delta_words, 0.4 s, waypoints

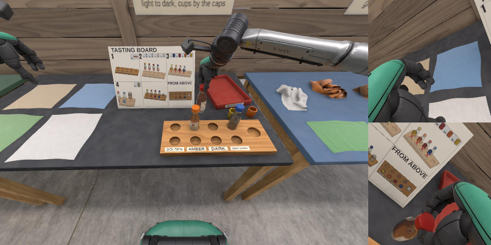R 80 263 444, -1 100 1, -14 -1 99, 22, tips 15 27 124, 23 65 125, 7 63 125, -10 43 56, -22 42 51. L -457 170 368, -7 98 17, 42 18 -89, 56, tips 15 -11 124, 24 -82 125, 6 -82 125, -10 -41 66, -21 -39 60. Base. Head 0 38. Camera 447, 0 73 68, 100 0 0

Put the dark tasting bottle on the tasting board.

R right 44 down 6 near 41 tipaway 0 close 15t503530489i498485495m499485493r500500500l501499501 L right 0 tipaway 0 close 1t500500500i500500500m500500500r500500500l500500500 B500500500
